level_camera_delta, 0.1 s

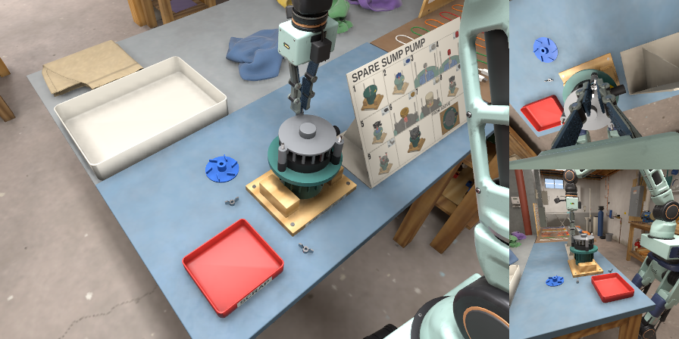R 88 494 613, -1 100 1, 84 0 54, 12. Base. Camera 724, -2 76 65, 100 3 0

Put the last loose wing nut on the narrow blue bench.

R500495500500500500497
